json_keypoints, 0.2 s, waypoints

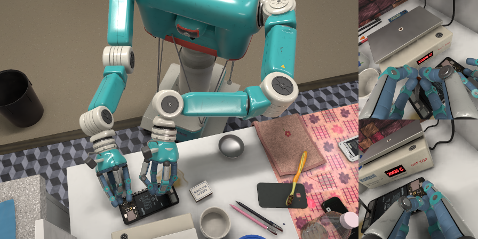R 767 58 784, 68 63 -37, -3 -47 -88, 0, tips 0 13 112, 18 0 131, 0 18 130, -18 0 131. L 731 150 850, 81 21 -55, 48 -78 40, 8, tips 0 11 121, 9 0 120, 0 -11 121, -12 0 122. Camera 914 276 1579, -46 -18 -87, -38 93 1
{"right": {"points": [685.1, -18.5, 828.4, 767.2, 62.3, 793.3, 766.5, 52.8, 775.7], "thumb": [0.0, 13.4, 111.9], "index": [18.2, 0.0, 130.8], "middle": [0.0, 17.5, 130.3], "ring": [-18.2, 0.0, 130.8]}, "left": {"points": [634.1, 125.6, 916.4, 737.6, 139.4, 855.5, 724.2, 161.3, 844.2], "thumb": [0.0, 10.8, 120.8], "index": [9.2, 0.0, 120.3], "middle": [0.0, -10.7, 121.0], "ring": [-12.1, 0.0, 121.7]}}

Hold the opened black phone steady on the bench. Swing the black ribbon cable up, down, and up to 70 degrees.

{"right": {"points": [685.3, -18.0, 825.2, 767.3, 62.3, 788.8, 766.7, 52.6, 771.4], "thumb": [0.0, 17.4, 108.9], "index": [18.1, 0.0, 130.8], "middle": [0.0, 23.1, 131.4], "ring": [-18.1, 0.0, 130.8]}, "left": {"points": [674.2, 110.7, 897.9, 768.9, 120.2, 823.6, 759.3, 144.2, 819.0], "thumb": [0.0, 10.7, 120.8], "index": [8.8, 0.0, 119.8], "middle": [0.0, -8.9, 120.2], "ring": [-7.4, 0.0, 119.5]}}
